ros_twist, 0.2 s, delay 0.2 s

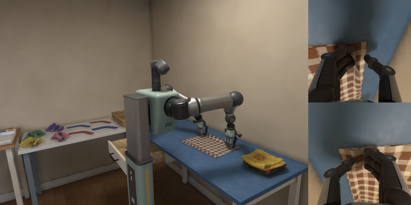R 632 -176 866, 17 1 -99, -99 0 -17, 21, tips 0 -20 145, 23 18 147, 0 18 146, -23 18 147. L 658 151 867, 41 -1 -91, 91 -2 41, 24, tips 0 20 145, 23 -21 146, 0 -22 146, -23 -19 147. Base. Camera -656 -1152 1559, 50 84 -21, 85 -52 -5

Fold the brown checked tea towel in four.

right_twist: {linear: {x: -0.001, y: 0.003, z: 0.001}, angular: {x: 0.01, y: 0.03, z: 0.00}}
right_gripper: {position: 0.043}
right_thumb: {thumb_x: 0.000, thumb_y: -0.025, thumb_z: 0.000}
right_index: {index_x: 0.000, index_y: 0.022, index_z: 0.000}
right_middle: {middle_x: 0.000, middle_y: 0.030, middle_z: 0.000}
right_ring: {ring_x: 0.000, ring_y: 0.021, ring_z: 0.000}
left_twist: {linear: {x: 0.000, y: 0.000, z: 0.000}, angular: {x: 0.00, y: 0.00, z: 0.00}}
left_gripper: {position: 0.051}
left_thumb: {thumb_x: 0.000, thumb_y: 0.016, thumb_z: 0.000}
left_index: {index_x: 0.000, index_y: -0.028, index_z: -0.005}
left_middle: {middle_x: 0.000, middle_y: -0.030, middle_z: -0.001}
left_ring: {ring_x: 0.000, ring_y: -0.020, ring_z: 0.000}
cmd_vel: {linear: {x: 0.000, y: 0.000}, angular: {z: 0.00}}
